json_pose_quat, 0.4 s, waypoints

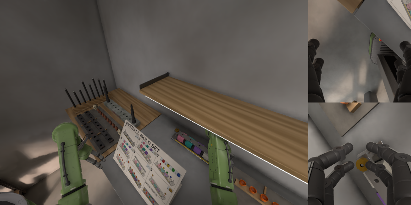R 456 -364 108, -1 -43 -90, -25 88 -41, 20, tips 18 -18 146, 18 19 147, -18 18 146, -18 -18 147. L 369 380 136, 0 0 -100, 0 -100 0, 126, tips 18 74 147, 18 -74 147, -18 -74 147, -18 74 147. Base. Camera 119 7 743, 80 6 -59, 7 -100 0
{"right": {"position": [0.456, -0.364, 0.108], "rotation": [0.032, 0.120, -0.968, 0.217], "gripper": 0.020, "thumb": [0.018, -0.018, 0.146], "index": [0.018, 0.019, 0.147], "middle": [-0.018, 0.018, 0.146], "ring": [-0.018, -0.018, 0.147]}, "left": {"position": [0.369, 0.380, 0.136], "rotation": [0.000, 1.000, 0.000, 0.000], "gripper": 0.126, "thumb": [0.018, 0.074, 0.147], "index": [0.018, -0.074, 0.147], "middle": [-0.018, -0.074, 0.147], "ring": [-0.018, 0.074, 0.147]}, "base": [0.000, 0.000, 0.000]}

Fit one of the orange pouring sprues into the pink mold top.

{"right": {"position": [0.409, -0.434, 0.104], "rotation": [0.122, 0.236, -0.940, 0.214], "gripper": 0.035, "thumb": [0.018, -0.026, 0.146], "index": [0.018, 0.026, 0.146], "middle": [-0.018, 0.026, 0.146], "ring": [-0.018, -0.026, 0.146]}, "left": {"position": [0.369, 0.380, 0.137]}}
